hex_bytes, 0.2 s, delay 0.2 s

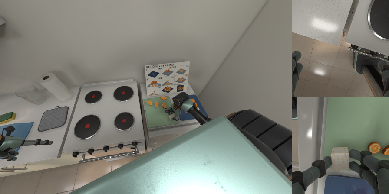R 212 715 336, 0 100 0, -35 0 94, 27, tips 0 -22 145, 12 22 146, -12 22 147. L -566 547 76, 0 100 0, 91 0 41, 126, tips 0 75 145, 12 -74 147, -12 -74 147. Base. Head -24 54. Camera 791, 0 81 59, 100 0 0

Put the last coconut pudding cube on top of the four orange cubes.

54F8C774380A7F88A3E868008008008008008008008008008018067FE800800800000800800800800800800800800800800800800800800
